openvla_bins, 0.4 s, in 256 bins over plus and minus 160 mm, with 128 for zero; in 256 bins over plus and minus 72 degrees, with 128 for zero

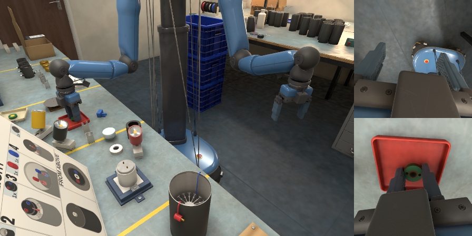R -454 -5 982, 0 83 55, -84 -30 44, 33. L 423 -9 847, 1 83 56, -99 8 -10, 94. Base. Camera 560, -1 -83 -56

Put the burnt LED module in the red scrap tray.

128 128 128 128 128 128 140 128 128 128 128 128 128 255 128 128 128
